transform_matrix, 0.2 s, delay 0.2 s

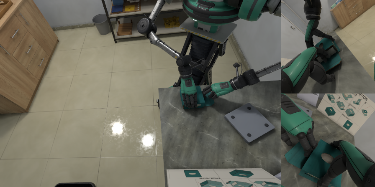R 366 159 36, -6 13 -99, 72 69 5, 96, tips 14 -22 117, 21 109 122, 4 106 125, -13 105 121, -30 106 101. L 286 231 22, 15 -18 -97, -66 72 -23, 53, tips 13 -11 124, 24 -84 125, 6 -74 124, -10 -41 65, -22 -39 58. Base. Camera 854 318 834, -35 -43 -83, -65 75 -12
right matrix: -0.693 0.718 -0.059 0.366 0.708 0.694 0.130 0.159 0.135 0.049 -0.990 0.036; gripper: 0.096; thumb: 0.014 -0.022 0.117; index: 0.021 0.109 0.122; middle: 0.004 0.106 0.125; ring: -0.013 0.105 0.121; little: -0.030 0.106 0.101
left matrix: -0.739 -0.656 0.152 0.286 -0.673 0.718 -0.178 0.231 0.008 -0.234 -0.972 0.022; gripper: 0.053; thumb: 0.013 -0.011 0.124; index: 0.024 -0.084 0.125; middle: 0.006 -0.074 0.124; ring: -0.010 -0.041 0.065; little: -0.022 -0.039 0.058
base: 0.000 0.000 0.000

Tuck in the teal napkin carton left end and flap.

right matrix: -0.695 0.716 -0.068 0.364 0.705 0.697 0.131 0.160 0.141 0.043 -0.989 0.029; thumb: 0.013 -0.016 0.120; index: 0.022 0.099 0.125; middle: 0.004 0.103 0.125; ring: -0.012 0.100 0.122; little: -0.028 0.104 0.103
left matrix: -0.732 -0.613 0.297 0.286 -0.681 0.661 -0.316 0.241 -0.003 -0.434 -0.901 0.029; gripper: 0.067; thumb: 0.016 -0.008 0.125; middle: 0.007 -0.096 0.123; little: -0.021 -0.039 0.060
